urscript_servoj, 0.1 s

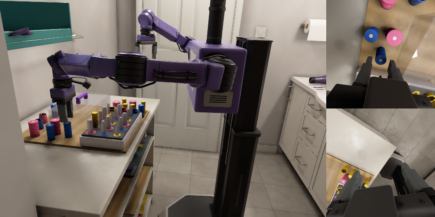R joints 157 88 53 123 45 152 -149, 353 -372 1062, 0 0 -100, -83 -55 0, 94. L joints 97 25 78 64 -48 -102 67, 623 155 897, 0 0 -100, -6 -100 0, 38. Torso joints 688. Camera 254 1028 1266, -1 -94 -34, -100 -1 4
servoj([2.7469, 1.5444, 0.9224, 2.1471, 0.7914, 2.6517, -2.5979]) # right
rq_move(0) # right
servoj([1.6940, 0.4284, 1.3613, 1.1212, -0.8462, -1.7838, 1.1669]) # left
rq_move(151) # left
set_torso([0.688])

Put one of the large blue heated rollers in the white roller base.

servoj([1.6888, 0.4258, 1.3597, 1.1168, -0.8516, -1.7768, 1.1622]) # left
